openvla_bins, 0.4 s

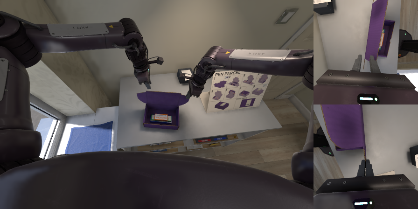R 191 -49 690, -14 50 85, 8 -85 52, 2. L -43 -109 622, 19 47 86, -3 88 -47, 24. Base. Camera 1539, 0 -52 -86

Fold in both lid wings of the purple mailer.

128 128 128 128 128 128 0 70 147 168 120 121 131 55 128 128 128
